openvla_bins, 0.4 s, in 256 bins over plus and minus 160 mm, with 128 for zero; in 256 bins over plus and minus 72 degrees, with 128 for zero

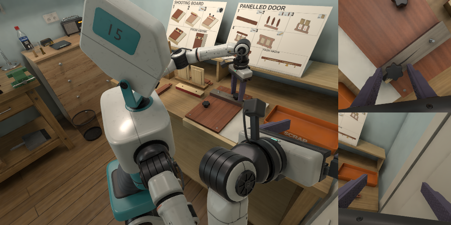R 307 44 388, 87 -16 46, 48 21 -85, 128. L 356 -91 997, 13 75 65, -28 -60 75, 58. Base. Camera 1562, -13 -75 -65

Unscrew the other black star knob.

128 128 128 128 128 128 255 129 130 130 128 128 128 52 128 128 128
